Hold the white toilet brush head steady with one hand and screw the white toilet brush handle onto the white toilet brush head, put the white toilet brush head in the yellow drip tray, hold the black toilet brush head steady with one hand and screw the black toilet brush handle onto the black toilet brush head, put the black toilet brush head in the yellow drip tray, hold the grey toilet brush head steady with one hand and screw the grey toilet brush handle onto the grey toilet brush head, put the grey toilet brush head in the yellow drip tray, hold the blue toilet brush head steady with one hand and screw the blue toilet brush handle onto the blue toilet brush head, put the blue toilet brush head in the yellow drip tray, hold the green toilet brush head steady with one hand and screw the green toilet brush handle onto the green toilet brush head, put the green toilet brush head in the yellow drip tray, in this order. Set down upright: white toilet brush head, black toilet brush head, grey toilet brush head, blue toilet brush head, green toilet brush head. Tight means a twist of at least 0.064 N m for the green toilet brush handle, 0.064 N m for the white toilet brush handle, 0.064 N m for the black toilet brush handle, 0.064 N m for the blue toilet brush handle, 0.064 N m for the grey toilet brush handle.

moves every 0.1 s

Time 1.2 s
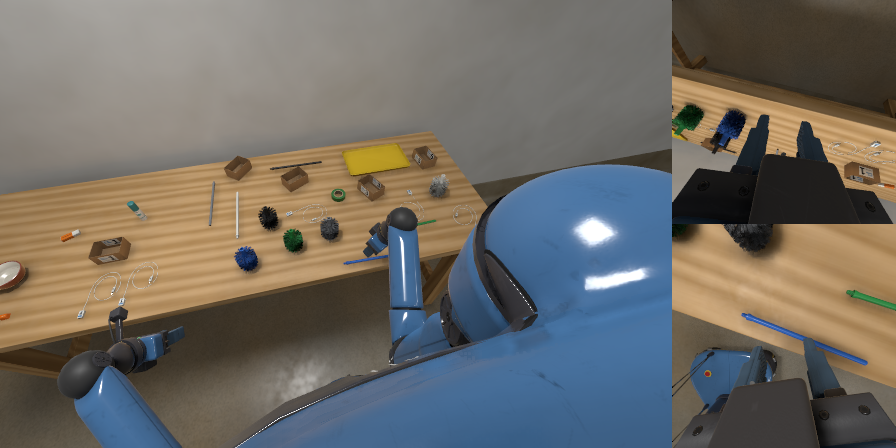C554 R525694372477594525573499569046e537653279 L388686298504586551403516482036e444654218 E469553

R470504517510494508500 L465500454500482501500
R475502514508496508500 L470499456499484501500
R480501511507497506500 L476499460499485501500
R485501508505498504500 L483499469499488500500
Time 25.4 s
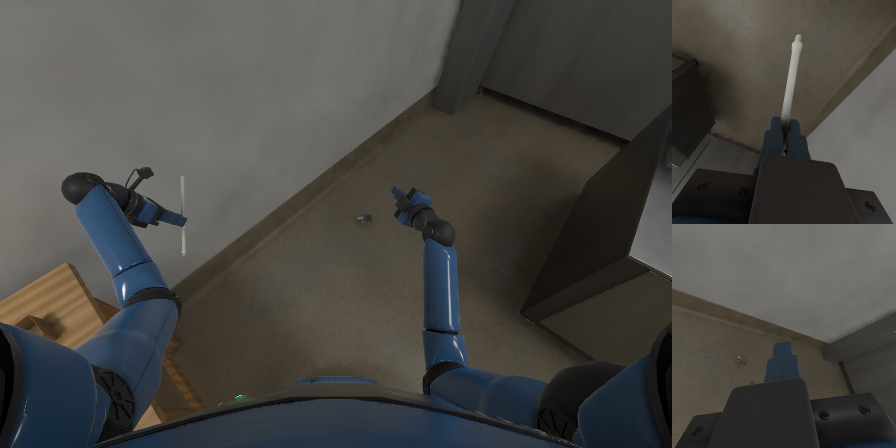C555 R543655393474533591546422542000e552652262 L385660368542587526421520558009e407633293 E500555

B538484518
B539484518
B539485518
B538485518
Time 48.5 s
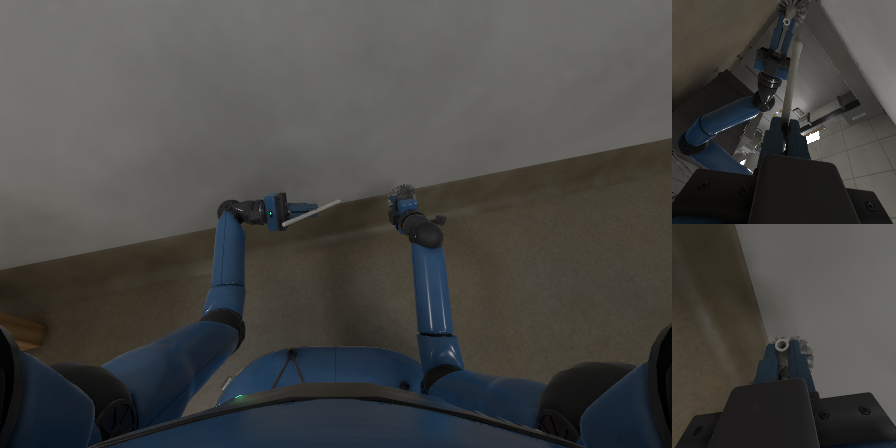C555 R541661391483544588487410542015e551652261 L487642363599489498492418557009e438644286 E500555

R476445505518490501500 L531481480520502479500
R478445503518491501500 L527481481518500479500
R481450500516492500500 L522484484514499482500
R485458498514494500500 L516488487511498485500
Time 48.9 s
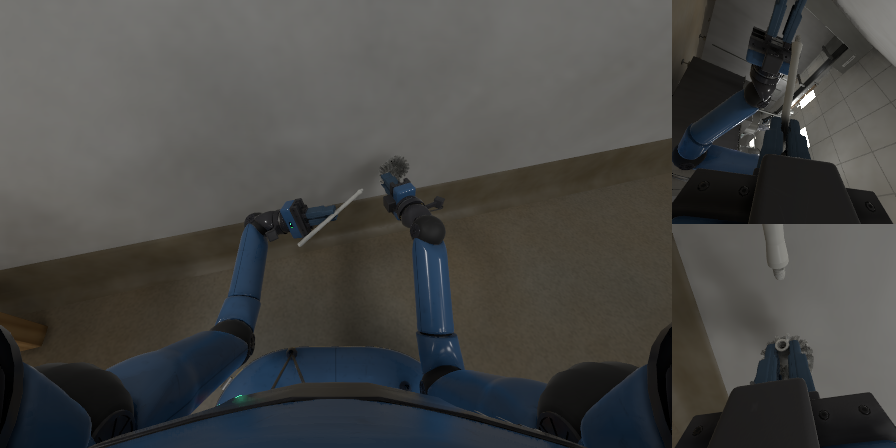C555 R532638392471521594484403516015e551652261 L498634356592462492467412534009e443647281 E500555

R490470498510496501500 L509492491508498489500
R494482498506498500500 L505495495504498494500
R497491499503499500500 L503498497502499497500
hold
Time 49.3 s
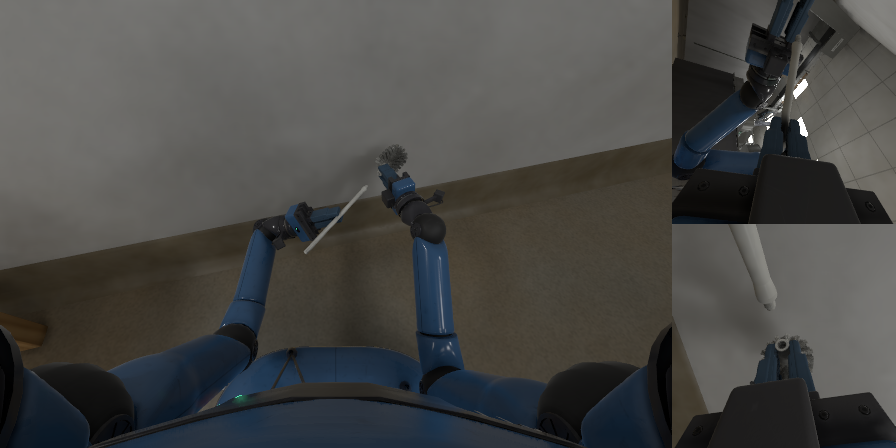C555 R530631391469513594484402508015e551652261 L500632354589455492458413528009e445647279 E500555

hold
hold
L499499500
R500498500 L500497500
R500495500e500495500 L500495500e500494500
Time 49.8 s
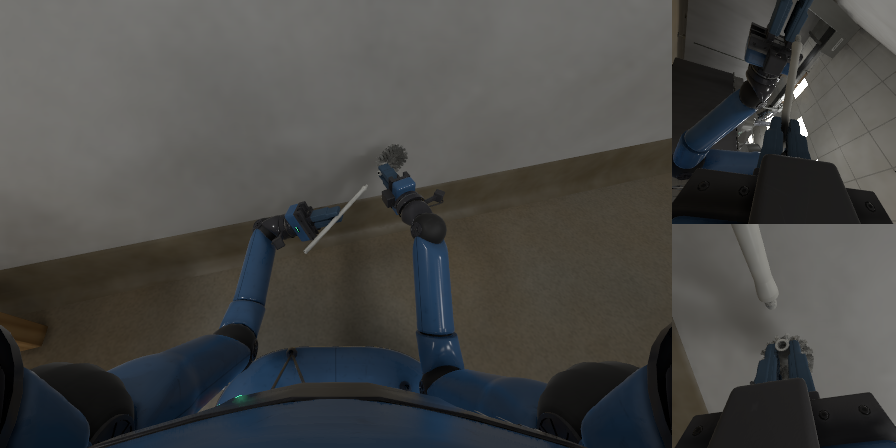C555 R530631391469513594484402508015e551652261 L500632354589455492458413528009e445648279 E500555

R500491500e500490499 L500491500e500489500
R500488499e500487499 L500487500e500486500
R500485499e500485499 L500485500e500485500
R500481500e500482500 L500482500e500482500
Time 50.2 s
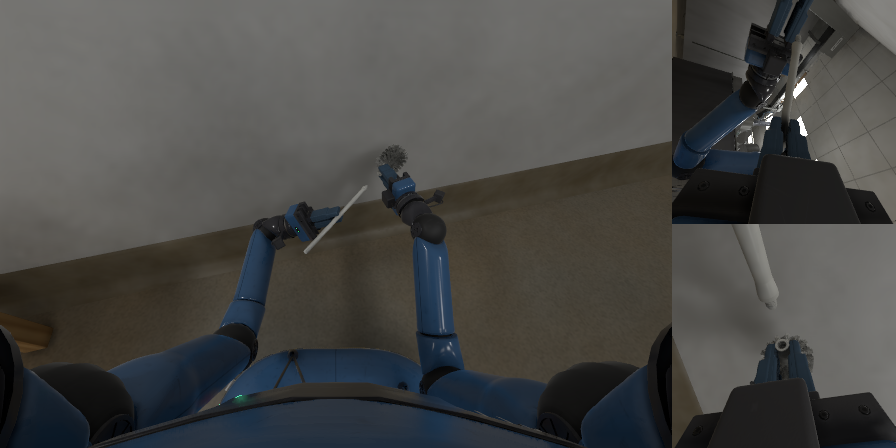C555 R530631391469513594484402508015e551653261 L500632354589455492458414528009e445648279 E500555

R500478500e500480501 L500478500e500480500
R500475500e500479502 L500475500e500480499
R500475500e500480502 L500476500e500480499
R500477500e500480501 L500478500e500481499
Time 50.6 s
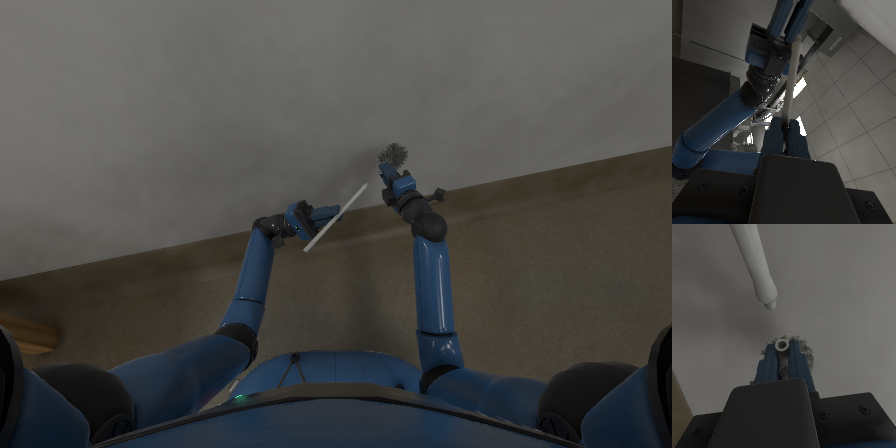C555 R530630391469513594484402508015e551653262 L500631354589455492458413528009e445649279 E500555

R500480500e500480500 L500480500e500481499
R500481500e500480500 L500480499e500480499
R500480500e500480499 L500480499e500480500
R500479499e500480500 L500479500e500480500
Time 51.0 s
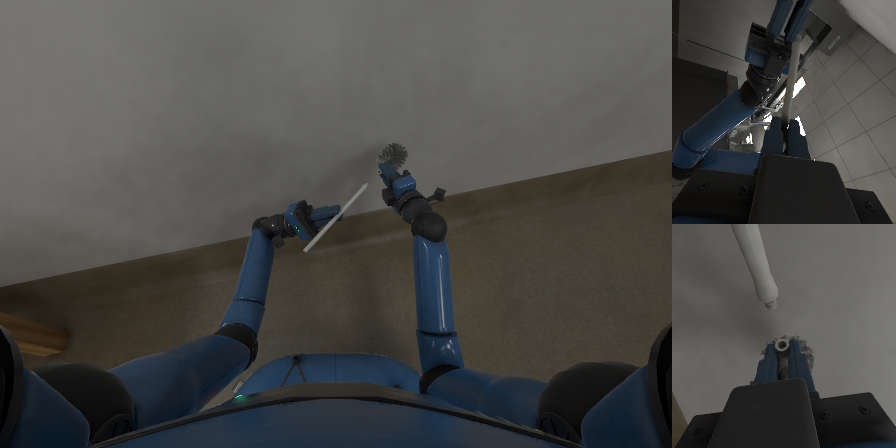C555 R530630391469513594484402508015e551652262 L500631354589455492458413528009e445648279 E500555

R500480500e500480500 L500481500e500480500
R500480500e500480500 L500480500e500480500
R500480500e500480500 L500480500e500480500
R500481500e500480499 L500481500e500480500
